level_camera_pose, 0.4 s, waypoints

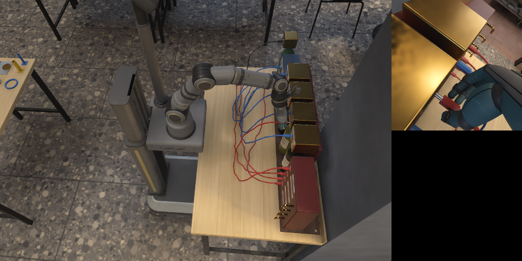R 338 1165 751, 25 94 23, -9 25 -96, 19, tips 11 23 105, 18 54 105, 4 55 104. Base. Camera 1476, -5 85 52, 100 5 0
R584791438525594523491525404019t500500500i500500500m500500500 B500500500

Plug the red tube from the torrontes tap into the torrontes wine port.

R580792438570570512491526404022t501498500i499503500m500501501
